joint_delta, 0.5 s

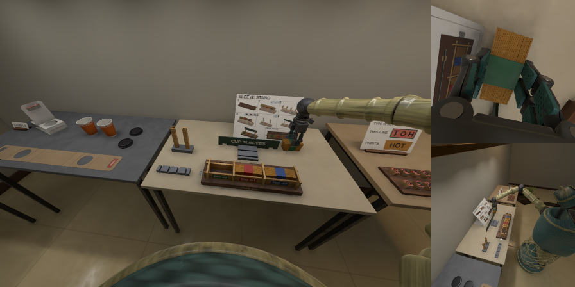R joints 114 44 46 82 108 69 -64, 857 -411 870, 1 -8 -100, -100 -4 -1, 48. Torso joints 587. Base. Camera 134 7 1443, 75 7 -66, 9 -100 0

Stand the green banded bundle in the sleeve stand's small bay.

R525503506501510527494496 B500500500
